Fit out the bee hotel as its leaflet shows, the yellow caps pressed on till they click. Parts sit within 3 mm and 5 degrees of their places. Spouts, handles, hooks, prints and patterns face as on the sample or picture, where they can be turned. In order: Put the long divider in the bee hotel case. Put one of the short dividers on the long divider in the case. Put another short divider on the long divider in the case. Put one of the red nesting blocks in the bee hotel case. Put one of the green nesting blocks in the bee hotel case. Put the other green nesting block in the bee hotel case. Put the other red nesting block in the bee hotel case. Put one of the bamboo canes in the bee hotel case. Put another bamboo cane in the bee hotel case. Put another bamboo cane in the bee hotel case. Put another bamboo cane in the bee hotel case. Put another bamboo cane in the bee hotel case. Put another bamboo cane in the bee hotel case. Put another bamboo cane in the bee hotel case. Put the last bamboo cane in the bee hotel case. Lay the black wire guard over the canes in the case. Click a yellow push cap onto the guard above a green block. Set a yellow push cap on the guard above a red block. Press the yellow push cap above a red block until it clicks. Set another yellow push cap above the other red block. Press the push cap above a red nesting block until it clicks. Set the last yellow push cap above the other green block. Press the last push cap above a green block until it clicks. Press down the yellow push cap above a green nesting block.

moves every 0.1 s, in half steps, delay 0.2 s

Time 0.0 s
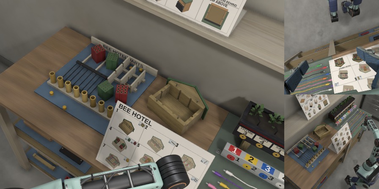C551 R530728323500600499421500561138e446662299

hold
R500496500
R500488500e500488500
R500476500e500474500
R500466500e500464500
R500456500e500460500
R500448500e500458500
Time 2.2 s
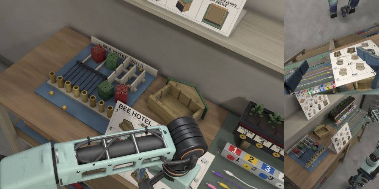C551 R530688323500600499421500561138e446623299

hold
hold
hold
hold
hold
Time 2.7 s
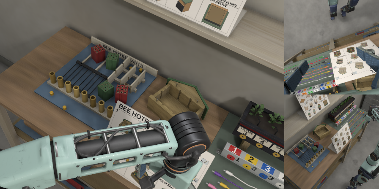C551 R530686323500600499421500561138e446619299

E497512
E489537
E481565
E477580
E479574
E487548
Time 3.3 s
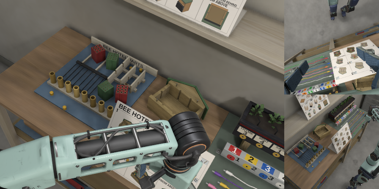C551 R530686323500600499421500561138e446619299

hold
hold
hold
hold
hold
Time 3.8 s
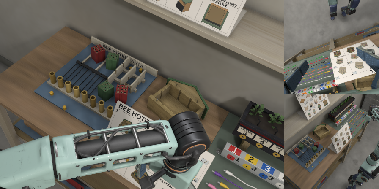C551 R530686323500600499421500561138e446619299

hold
B501500500
B508502502
B521505506
B535508509
B547511512
B553513514
B557514515
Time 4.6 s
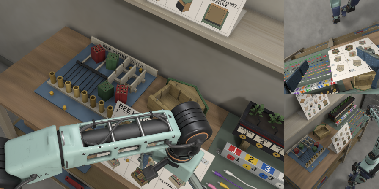C551 R534686335500600500419500559138e451619312

B557514515
B553513513
B544511511
B534508509
B521505506
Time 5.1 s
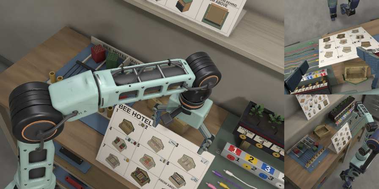C551 R544686370500600499416500555138e462619342

hold
hold
hold
hold
hold
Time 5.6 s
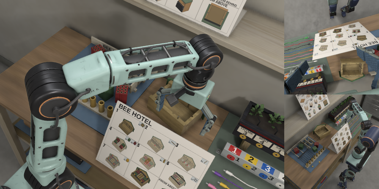C551 R545686378500600499416500554138e463619347

hold
hold
hold
R499502503500500500460
R494508513500500500460
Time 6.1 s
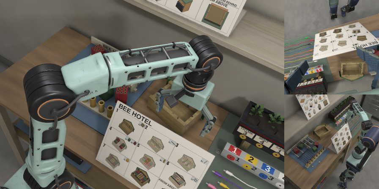C551 R545686378500600499416500554138e463619347

R488516529502500499460
R481528555502500499460
R473540577502500499460
R466548588503500498460
R464548589503500498460
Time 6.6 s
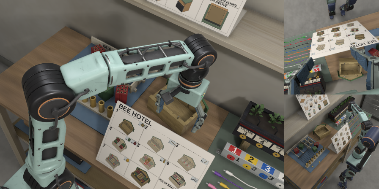C551 R542691387500600500416500554098e463619348

R466548588503500498460
R467550590504500500460
R466548592504500500500
R466548588505498497500
R466548588
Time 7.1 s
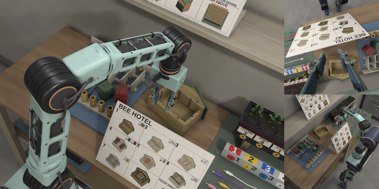C551 R533704412502600503416500554025e465621356

R467548590504500500500
R468548591506500498500
R467548590
R464548589503500498500
R465550591505500497500
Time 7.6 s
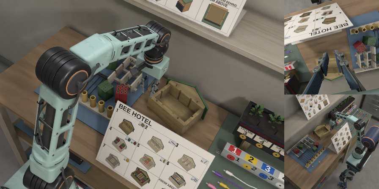C551 R524718436504600506415500553021e468624368

R465550591
R467548590506500498500
R465548591
R467548590504500500500
R467548590505500497500
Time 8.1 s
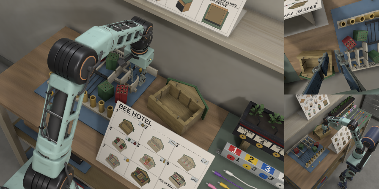C551 R515731461506599508415500553021e470633385

R466548588505500497500
R466548588
R467548590506500498500
R469548589
R467550590505498497500
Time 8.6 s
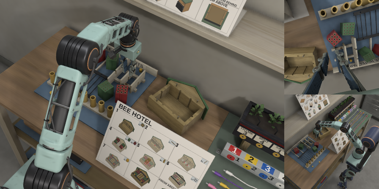C551 R505745486507599511415500553021e469647403

R469552589505498497500
R468554587
R472556582506500498500
R473560574
R485550547503500498500
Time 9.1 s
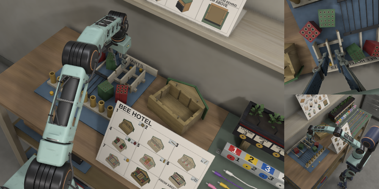C551 R496759510509599514415500553021e467670420

R495536522
R500516507
hold
R501500502
hold
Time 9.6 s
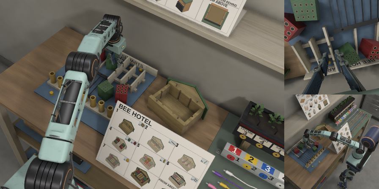C551 R493769519510598515415500553021e466681425

hold
R502506499
R502516499
R503530501
R504540502502500499500
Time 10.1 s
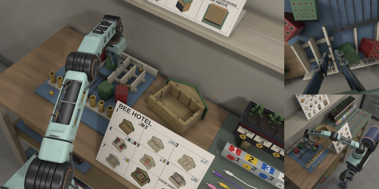C551 R493771519510598516415500553021e467681425

R504544502
R503540501
R502530503
R501520502
R501510502
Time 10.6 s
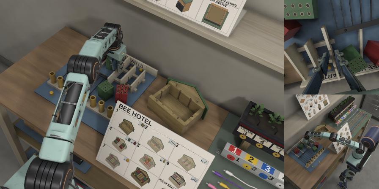C551 R494781520510598516415500553021e467687426

hold
hold
R500498500500500500478
hold
R500500500
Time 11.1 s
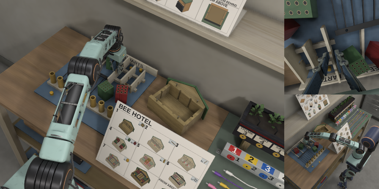C551 R494782520510598516415500553020e467688427

hold
hold
hold
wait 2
R500486500
R500470500500498500500
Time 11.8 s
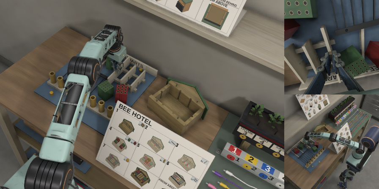C551 R494782520510598516415500553007e467688427

R501448497500492500500
R506432494500482500500
R521418484500472500500
R538418474500468500500
R555426463500464500500
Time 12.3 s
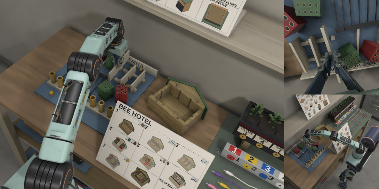C551 R496768518509598518409500541007e469677423

R567440453500464500500
R577458446498464501500
R581472444498464501500
R584484442499464498500
R581490441499464498500
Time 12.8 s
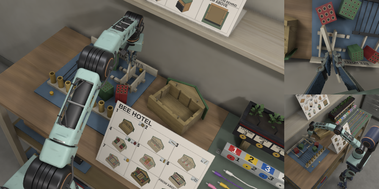C551 R515753505502598519400500508007e482663412

R584496442500464500500
R586500441500464500500
R587500440500464500500
R583500440499464498500
R584502442499464498500
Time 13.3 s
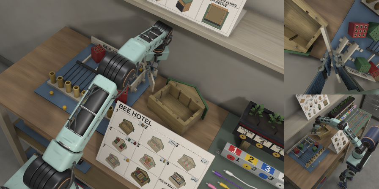C551 R538752489495598519403500474007e498662402

R586506441500464500500
R584510442500464500500
R584514442500466500500
R579524445499466498500
R569534452499468498500
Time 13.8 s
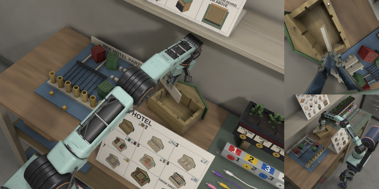C551 R561754472489598516417500444007e512670395

R543538470500476500500
R517534489500488500500
R502520499499496498500
hold
hold
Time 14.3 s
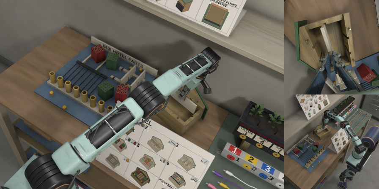C551 R571762465486598513429500429007e519682394

hold
R499506498
R497512495
R500514496
R499512498
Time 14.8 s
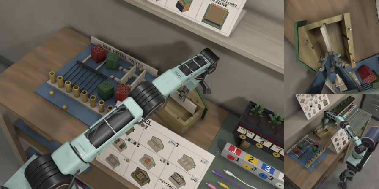C551 R570763465487598513429500430007e519681394

R500512500
R500514500
R500516500
R500518500
R500524500
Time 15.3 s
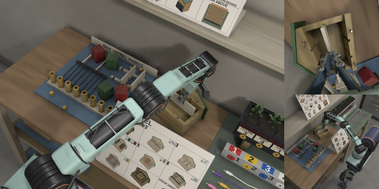C551 R570767465487598513429500430007e519682394

R500534500
R500542500503500501500
R500544500
R500538500
R500528500
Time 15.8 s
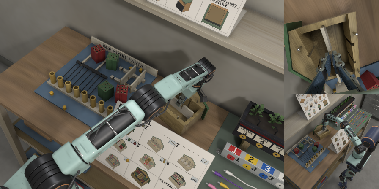C551 R570776465486598514429500430007e520685394

R502518499
R502510499
R500504500
hold
hold
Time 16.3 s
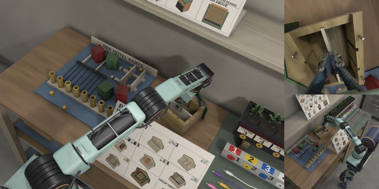C551 R570782465486598514429500430007e521688394

R500500500500500500511
hold
hold
hold
R500492500
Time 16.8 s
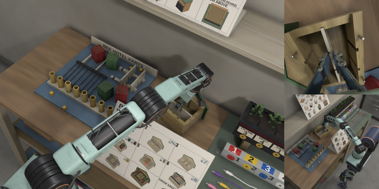C551 R570782465487598514429500430018e521688395

R500478500
R497462502498506501500
R488450508497514499500
R476452515497524499504
R460466523496530500500
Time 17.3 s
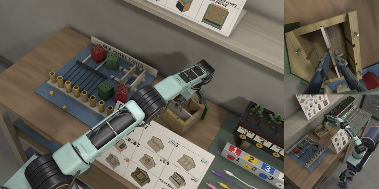C551 R569774465487598514426500433018e519683394

R452480528493534500500
R448486531493534500500
R447490529494534499500
R447494529494536499500
R446496530494536502500
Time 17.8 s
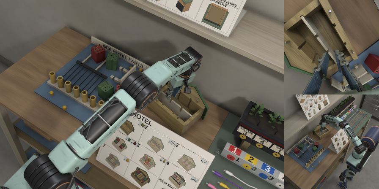C551 R557768473492599512409498460022e510672398

R445498533494534502500e456488531
R447498532494534499500e454490532
R447498532494534499500
R446500530494536499500
R447500532494536499500
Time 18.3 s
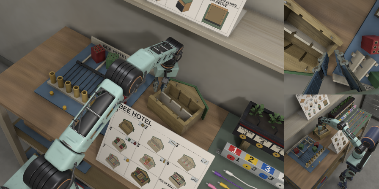C551 R542767481496600509400497492022e499668406

R447502532496534500500
R448504531494534502500
R447506529493536500500
R446506530494536499500
R446508530494534499500
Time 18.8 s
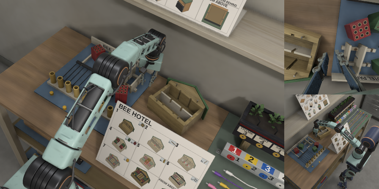C551 R528768490499600504403498526022e488671413

R448514531496534500500
R458522524496530500500
R474526514497522499500
R490522506498512501500
R498510501
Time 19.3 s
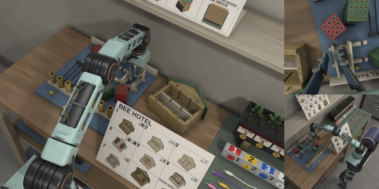C551 R516772496501600500414501551022e481676419

R502502499500500500500
hold
R500500500
R500504500
R500512500
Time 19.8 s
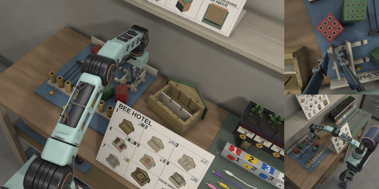C551 R515774497501600499416501553022e481679420

R500524500
R500536500
R500538500
R498528501
R500516500
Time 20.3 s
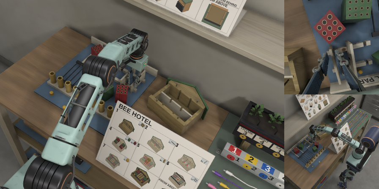C551 R515781497500600499415501553022e481682421

hold
hold
R500500500500500500478
hold
hold
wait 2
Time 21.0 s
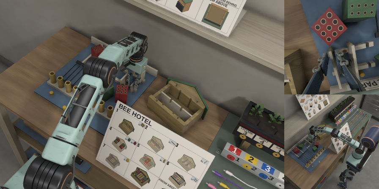C551 R515783497500600499415501553022e481683421

hold
hold
hold
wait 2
R500484500
R500466500
